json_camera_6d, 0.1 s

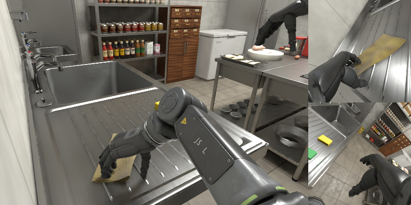R 403 -193 672, -2 90 44, -53 -38 76, 96, tips 15 -12 123, 21 106 124, 4 106 125, -13 107 122, -28 104 102. L -64 162 491, -10 89 45, 97 18 -15, 65, tips 15 -7 126, 21 -85 127, 4 -88 126, -14 -85 124, -30 -87 110. Camera 1281, 2 -90 -44
{"right": {"position": [0.403, -0.193, 0.672], "rotation": [-0.849, 0.218, -0.481, -0.527, -0.384, 0.758], "gripper": 0.096, "thumb": [0.015, -0.012, 0.123], "index": [0.021, 0.106, 0.124], "middle": [0.004, 0.106, 0.125], "ring": [-0.013, 0.107, 0.122], "little": [-0.028, 0.104, 0.102]}, "left": {"position": [-0.064, 0.162, 0.491], "rotation": [0.213, -0.425, 0.880, 0.972, 0.180, -0.148], "gripper": 0.065, "thumb": [0.015, -0.007, 0.126], "index": [0.021, -0.085, 0.127], "middle": [0.004, -0.088, 0.126], "ring": [-0.014, -0.085, 0.124], "little": [-0.030, -0.087, 0.110]}}

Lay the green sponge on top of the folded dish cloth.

{"right": {"position": [0.403, -0.193, 0.672], "rotation": [-0.849, 0.217, -0.481, -0.527, -0.384, 0.758], "gripper": 0.096, "thumb": [0.015, -0.012, 0.123], "index": [0.021, 0.106, 0.124], "middle": [0.004, 0.106, 0.125], "ring": [-0.013, 0.107, 0.122], "little": [-0.028, 0.104, 0.102]}, "left": {"position": [-0.050, 0.162, 0.487], "rotation": [0.213, -0.425, 0.880, 0.976, 0.132, -0.172], "gripper": 0.078, "thumb": [0.015, 0.000, 0.125], "index": [0.021, -0.094, 0.126], "middle": [0.004, -0.094, 0.125], "ring": [-0.013, -0.093, 0.122], "little": [-0.029, -0.093, 0.108]}}
